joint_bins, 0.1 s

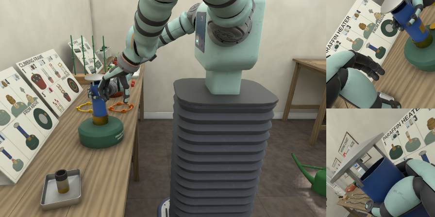R joints 58 33 -88 82 52 33 86, 454 79 201, -28 96 2, 96 28 1, 20, tips 14 22 103, 19 63 107, 4 47 106. L joints 112 84 -131 142 45 -47 101, 365 226 242, 0 -1 -100, -95 32 0, 49, tips 13 -8 105, 18 -70 105, 3 -70 105. Torso joints 342. Base. Camera 246 894 495, -4 -92 -39, -100 3 2

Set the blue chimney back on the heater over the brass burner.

128 128 128 128 128 128 128 19 127 122 130 128 130 128 128 132 130 128 128 128 128 128 128 128 158 128 128 128 128 128 128 128 128 128 128 128 128 128
